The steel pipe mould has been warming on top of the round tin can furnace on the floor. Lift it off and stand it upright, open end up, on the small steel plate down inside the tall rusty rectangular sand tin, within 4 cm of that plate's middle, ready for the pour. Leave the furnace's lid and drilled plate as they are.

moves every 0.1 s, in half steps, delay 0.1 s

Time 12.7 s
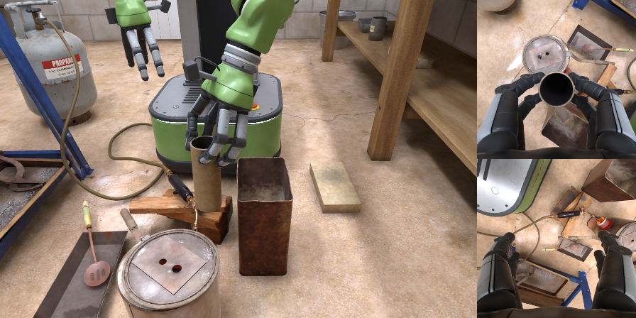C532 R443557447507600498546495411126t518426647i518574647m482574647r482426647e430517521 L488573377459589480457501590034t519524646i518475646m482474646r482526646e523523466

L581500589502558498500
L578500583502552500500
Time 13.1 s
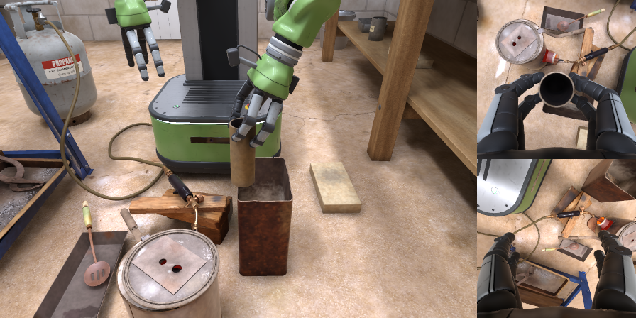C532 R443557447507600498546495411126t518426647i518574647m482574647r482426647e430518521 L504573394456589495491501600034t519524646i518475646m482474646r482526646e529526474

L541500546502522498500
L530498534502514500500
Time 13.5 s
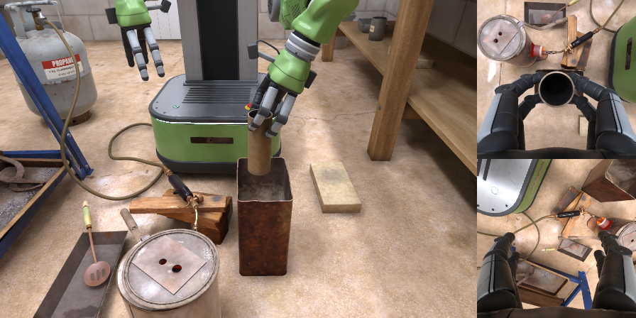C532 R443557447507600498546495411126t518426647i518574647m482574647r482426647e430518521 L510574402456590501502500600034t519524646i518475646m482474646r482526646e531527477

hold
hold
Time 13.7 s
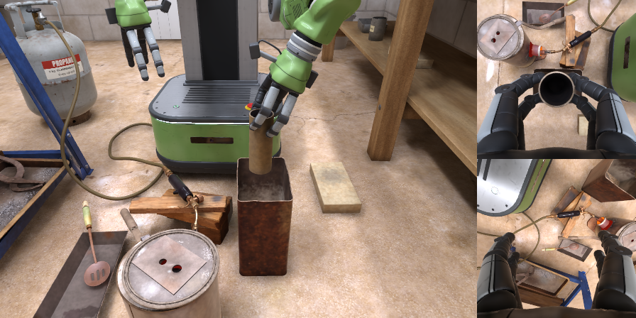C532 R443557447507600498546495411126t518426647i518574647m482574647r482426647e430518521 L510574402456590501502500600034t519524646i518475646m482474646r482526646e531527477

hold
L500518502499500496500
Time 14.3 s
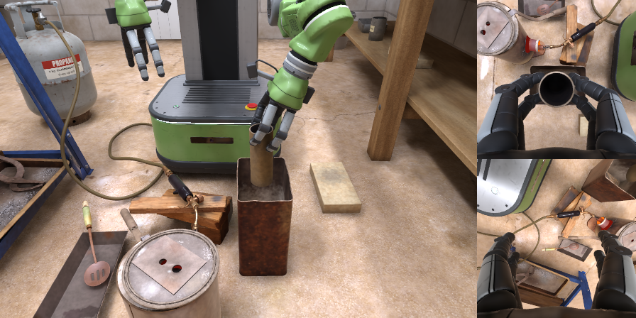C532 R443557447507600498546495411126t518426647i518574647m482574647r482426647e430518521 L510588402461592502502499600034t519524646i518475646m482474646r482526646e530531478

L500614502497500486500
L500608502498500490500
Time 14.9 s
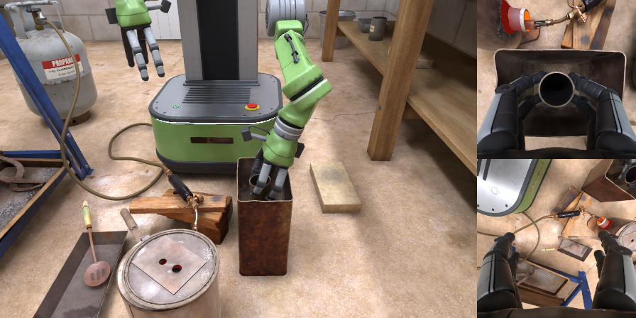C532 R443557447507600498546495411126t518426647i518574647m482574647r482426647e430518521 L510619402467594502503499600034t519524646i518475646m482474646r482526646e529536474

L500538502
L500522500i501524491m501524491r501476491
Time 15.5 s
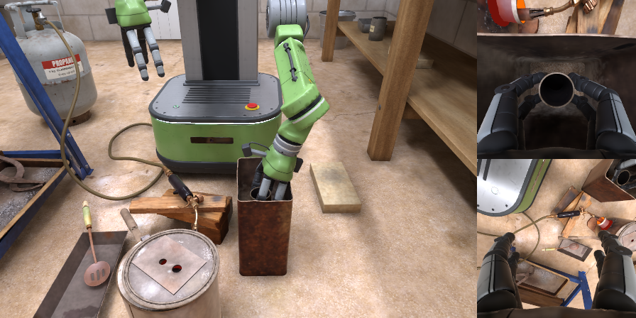C532 R443557447507600498546495411126t518426647i518574647m482574647r482426647e430518521 L511626403467594501503499600033t519524646i518475646m482474646r482526646e529536472

Li501523492m501524492r501476492
Lt499485495i501522492m501523492r501477492
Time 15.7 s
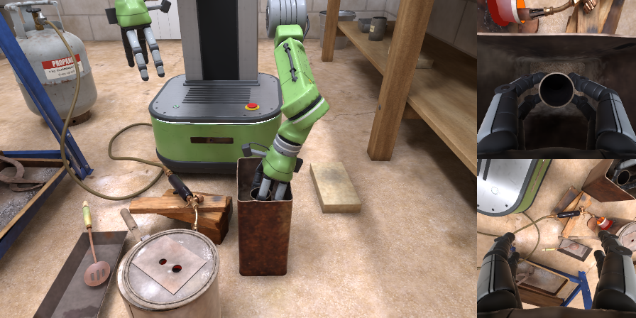C532 R443557447507600498546495411126t518426647i518574647m482574647r482426647e430518521 L511626402467594501503500600033t519524646i518475646m482474646r482526646e529536472

L500500500t500493498i501511497m501511497r501489497
Lt501500500i500500501m500501500r500499500
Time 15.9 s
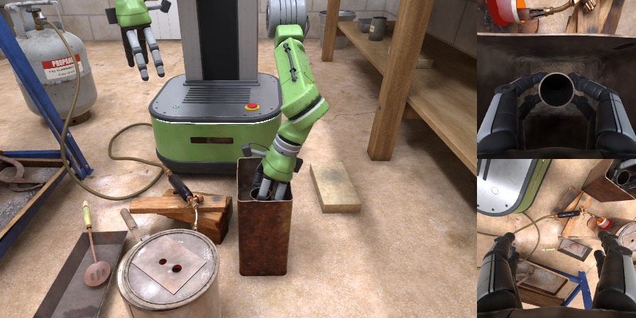C532 R443557447507600498546495411126t518426647i518574647m482574647r482426647e430518521 L511626402467594501503500600033t519525646i518475646m482474646r482526646e529536472

Lt500501500i500499500m500499500r500501500
Lt500501500i500498500m500498500r500501500
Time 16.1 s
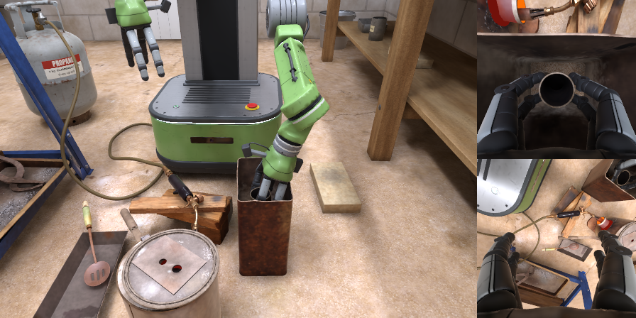C532 R443557447507600498546495411126t518426647i518574647m482574647r482426647e430518521 L511626402467594501503500600036t520526646i518474647m482473647r482528647e529536472

Lt499502500m500498500r500501500
Lt500503500i500497500m500497500r500502500
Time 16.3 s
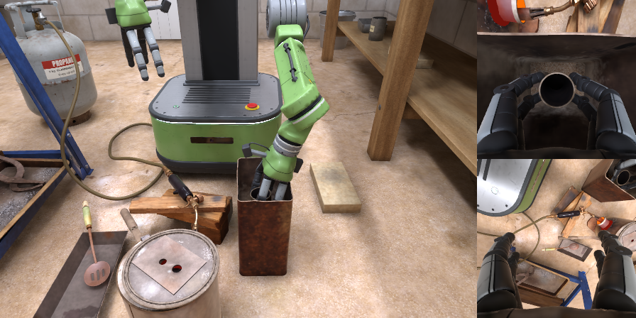C532 R443557447507600498546495411126t518426647i518574647m482574647r482426647e430518521 L511626402467594501503500600038t519527646i518473646m482472646r482529647e529536472

Lt499510500i500491500m500491500r500509500
Li500491500m500492500r500510500
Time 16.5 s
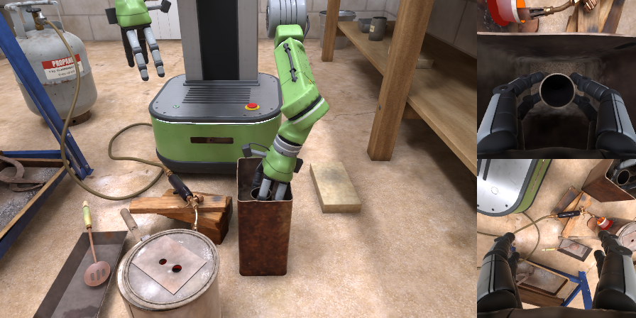C532 R443557447507600498546495411126t518426647i518574647m482574647r482426647e430518521 L511626402467594501503500600044t519531646i518470646m482469647r482531647e529536472

Lr500510499
Lr500503500
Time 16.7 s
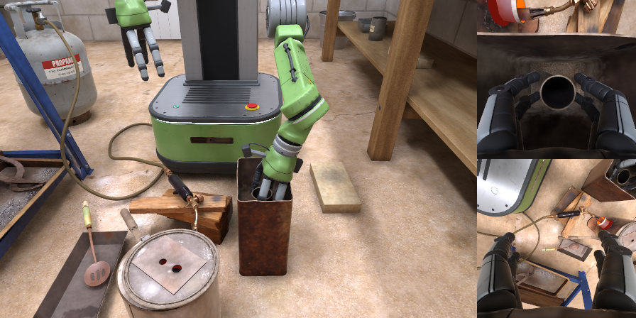C532 R443557447507600498546495411126t518426647i518574647m482574647r482426647e430518521 L511626402467594501503500600056t518536646i518465646m482464646r482538647e529536472

Lr500499500
hold
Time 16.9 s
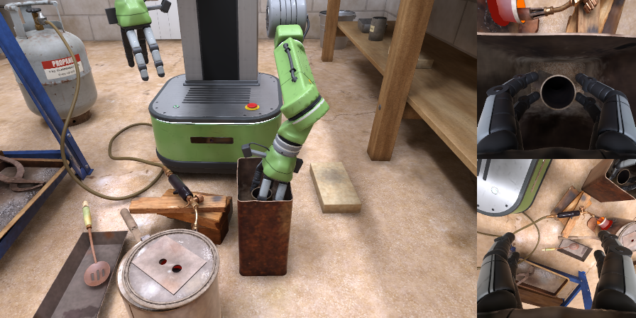C532 R443557447507600498546495411126t518426647i518574647m482574647r482426647e430518521 L511626402467594501503500600057t518537646i518464646m482464646r482539646e529536472

hold
hold
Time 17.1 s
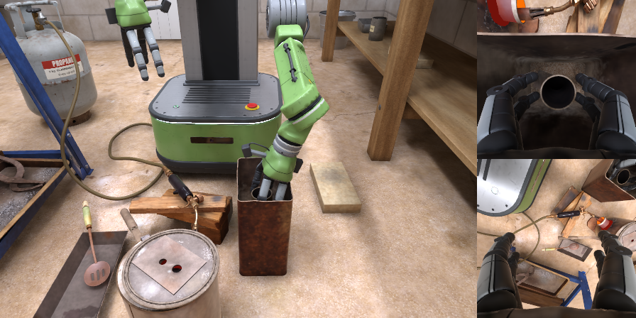C532 R443557447507600498546495411126t518426647i518574647m482574647r482426647e430518521 L511626402467594501503500600057t518537646i518464646m482463646r482537647e529536472

L500490500
L500476500
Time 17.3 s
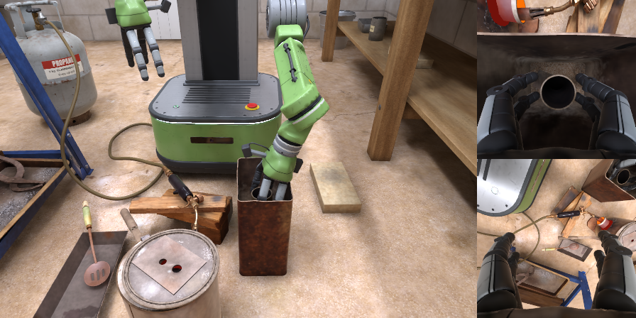C532 R443557447507600498546495411126t518426647i518574647m482574647r482426647e430518521 L511625402467594501503500600057t518537646i518464646m482463646r482537647e529536472

L500460500
L498448502
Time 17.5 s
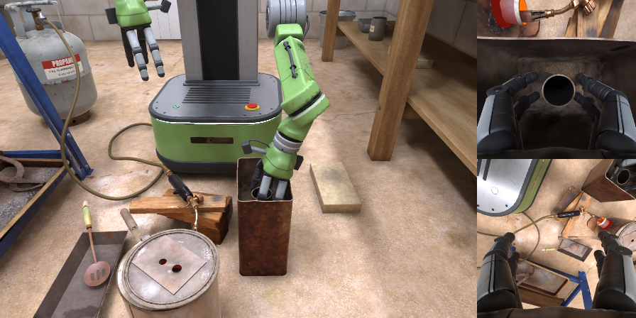C532 R443557447507600498546495411126t518426647i518574647m482574647r482426647e430518521 L511622402467595501503500600057t518537646i518464646m482463646r482537647e529536474

L498432500
L500420500500500500500
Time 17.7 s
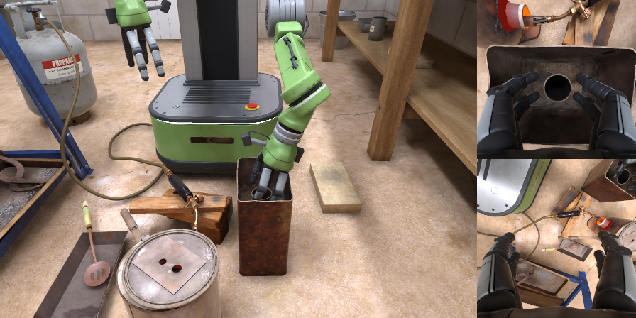C532 R443557447507600498546495411126t518426647i518574647m482574647r482426647e430518521 L510615402467595501502500600057t518537646i518464646m482463646r482537647e529536476

L502408500500500508500
L506398501501500524500
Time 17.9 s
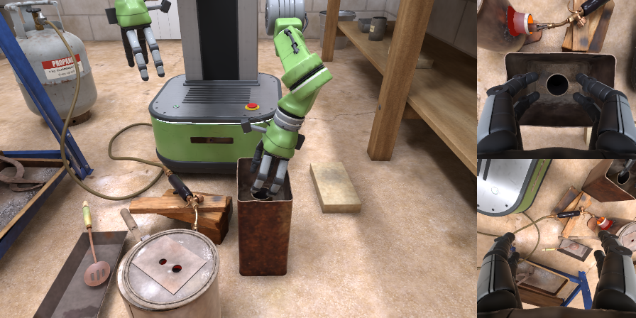C532 R443557447507600498546495411126t518426647i518574647m482574647r482426647e430518521 L511606402466594500502501600057t518537646i518464646m482463646r482537647e529535478

L516400501502500536500
L531412499502500538500e534484486
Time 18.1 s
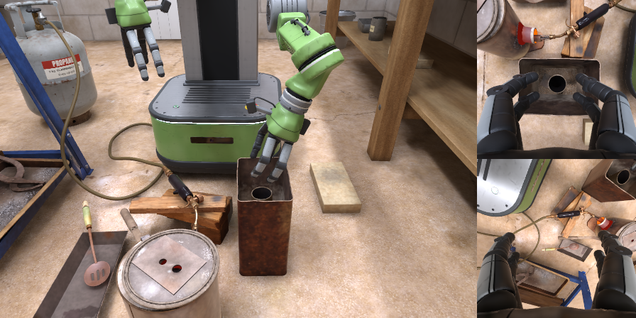C532 R443557447507600498546495411126t518426647i518574647m482574647r482426647e430518521 L512595402455589500502501600057t518537646i518464646m482463646r482537647e532533479

L537434500503502532500
L534452499501502524500
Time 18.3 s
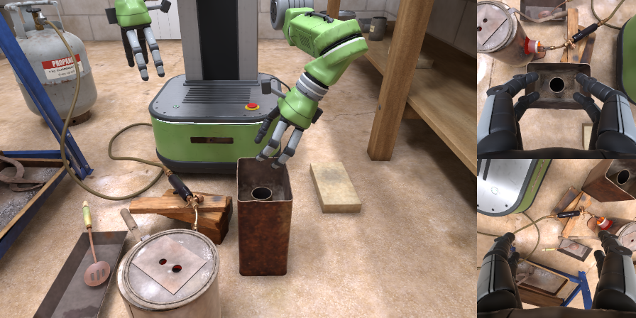C532 R443557447507600498546495411126t518426647i518574647m482574647r482426647e430518521 L515588402445584500502501600057t518537646i518464646m482463646r482537647e535532477

L525472501501500514500
L512486499501500506500
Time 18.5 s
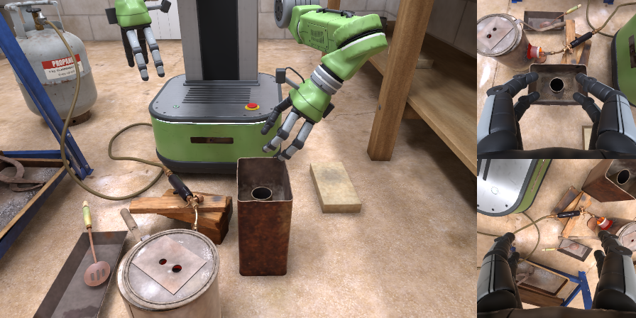C532 R443557447507600498546495411126t518426647i518574647m482574647r482426647e430518521 L518585402440580501502501600057t518537646i518464646m482463646r482537647e537530477

hold
hold
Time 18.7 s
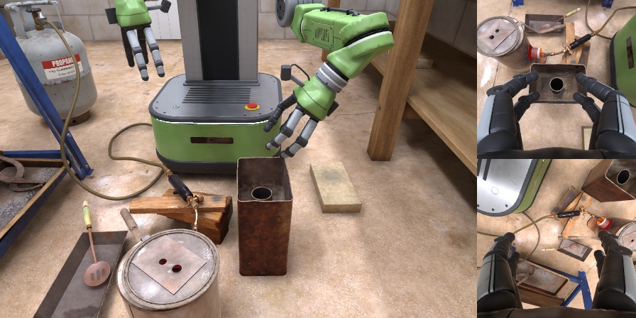C532 R443557447507600498546495411126t518426647i518574647m482574647r482426647e430518521 L518584402440580501502500600057t518537646i518464646m482463646r482537647e537530476

hold
hold
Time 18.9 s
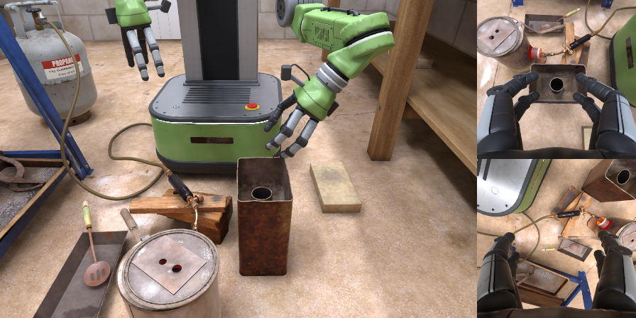C532 R443557447507600498546495411126t518426647i518574647m482574647r482426647e430518521 L518584402440580501502500600057t518537646i518464646m482463646r482537647e537530476

hold
hold
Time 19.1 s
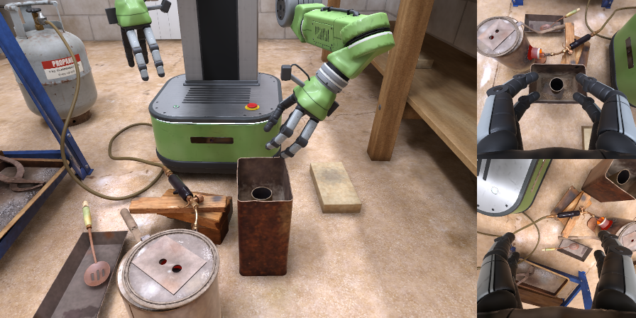C532 R443557447507600498546495411126t518426647i518574647m482574647r482426647e430518521 L518584402440580501502500600057t518537646i518464646m482463646r482537647e537530476

hold
hold
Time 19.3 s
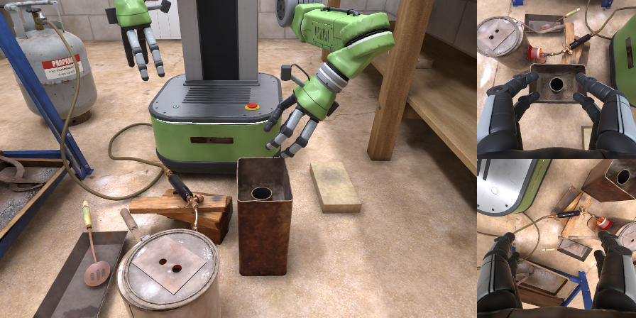C532 R443557447507600498546495411126t518426647i518574647m482574647r482426647e430518521 L518584402440580501502500600057t518537646i518464646m482463646r482537647e537530476

hold
hold
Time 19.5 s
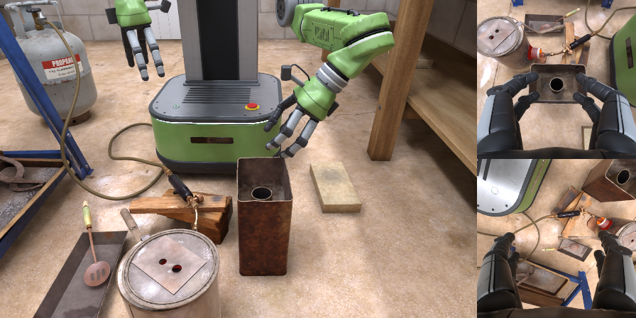C532 R443557447507600498546495411126t518426647i518574647m482574647r482426647e430518521 L518584402440580501502500600057t518537646i518464646m482463646r482537647e537530476

hold
hold
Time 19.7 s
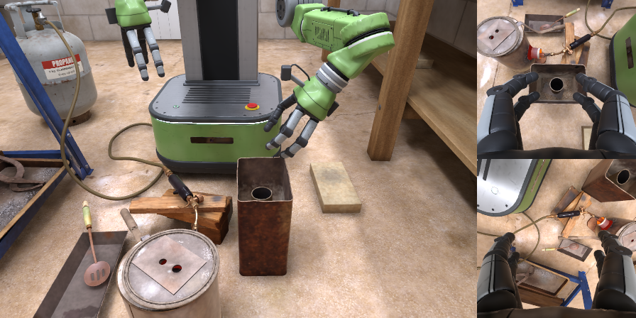C532 R443557447507600498546495411126t518426647i518574647m482574647r482426647e430518521 L518584402440580501502500600057t518537646i518464646m482463646r482537647e537530476

hold
hold
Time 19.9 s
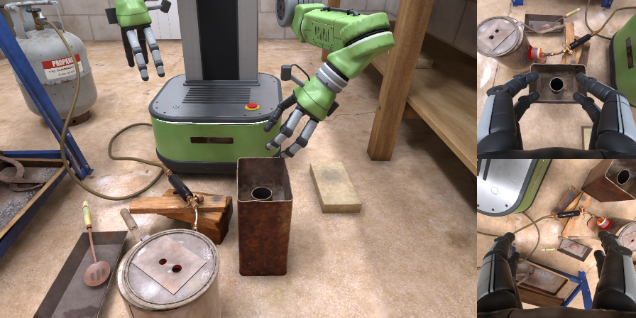C532 R443557447507600498546495411126t518426647i518574647m482574647r482426647e430518521 L518584402440580501502500600057t518537646i518464646m482463646r482537647e537530476

hold
hold
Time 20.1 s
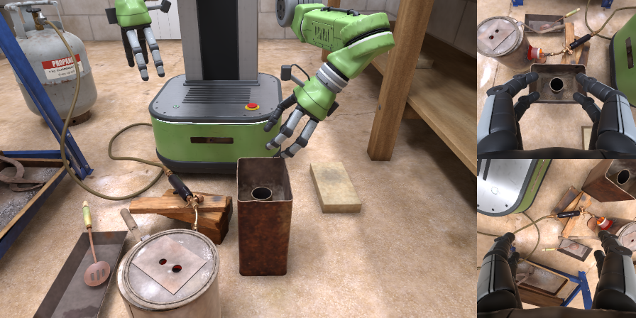C532 R443557447507600498546495411126t518426647i518574647m482574647r482426647e430518521 L518584402440580501502500600057t518537646i518464646m482463646r482537647e537530476

done
